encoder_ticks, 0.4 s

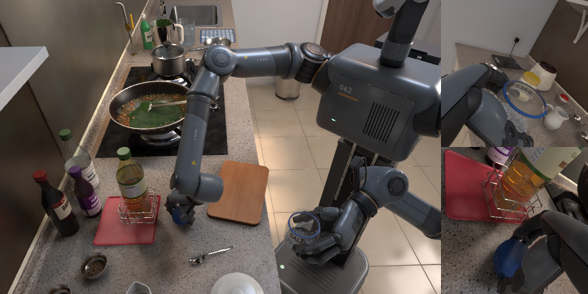R joints 91 53 -116 78 -101 78 -48, 572 -302 21, -1 -1 -100, 7 -100 0, 57, tips 16 10 123, 27 83 124, 6 84 124, -14 42 57. L joints 8 31 -35 139 -10 -68 113, 525 63 241, 52 -71 -47, -81 -59 -1, 61, tips 16 -6 123, 27 -83 125, 6 -85 125, -14 -43 56. Torso joints 737. Camera 921 205 835, -54 -52 -66, -69 73 -1
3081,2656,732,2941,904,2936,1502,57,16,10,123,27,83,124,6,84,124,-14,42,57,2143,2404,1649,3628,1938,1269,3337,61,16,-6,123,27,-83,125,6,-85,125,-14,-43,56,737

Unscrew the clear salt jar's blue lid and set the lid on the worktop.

3069,2647,731,2931,900,2927,1506,43,19,48,115,26,65,122,6,64,120,-13,42,57,2143,2404,1649,3628,1938,1269,3337,46,20,-42,117,25,-64,122,6,-66,121,-13,-43,56,737
